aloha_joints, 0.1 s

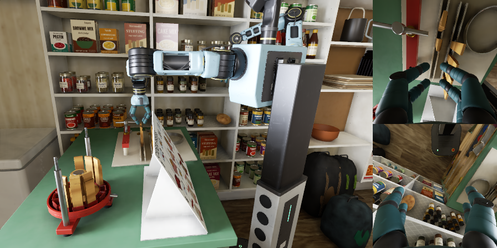R joints -20 147 35 122 -42 66 140, 376 -166 358, 0 0 -100, 0 100 0, 112, tips 19 -66 131, 19 66 131, -19 66 131, -19 -66 131. L joints 93 69 -107 96 -90 77 -77, 469 372 170, -1 0 -100, -25 -97 1, 18, tips 19 17 131, 19 -17 131, -19 -17 131, -19 17 131. Torso joints 878. Base. Camera -519 825 507, 76 -57 -31, -59 -81 3
[1.631, 1.202, -1.871, 1.682, -1.569, 1.336, -1.350, 0.16, 0.019, 0.017, 0.131, 0.019, -0.017, 0.131, -0.019, -0.017, 0.131, -0.019, 0.017, 0.131, -0.345, 2.560, 0.610, 2.131, -0.741, 1.157, 2.436, 1.00, 0.019, -0.066, 0.131, 0.019, 0.066, 0.131, -0.019, 0.066, 0.131, -0.019, -0.066, 0.131, 0.878, 0.000, 0.000, 0.000]

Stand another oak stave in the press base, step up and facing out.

[1.611, 0.950, -1.866, 1.410, -1.503, 1.321, -1.461, 0.17, 0.019, 0.017, 0.131, 0.019, -0.017, 0.131, -0.019, -0.017, 0.131, -0.019, 0.017, 0.130, -0.343, 2.558, 0.610, 2.130, -0.739, 1.160, 2.435, 1.00, 0.019, -0.066, 0.131, 0.019, 0.066, 0.131, -0.019, 0.066, 0.131, -0.019, -0.066, 0.131, 0.877, 0.000, 0.000, 0.000]
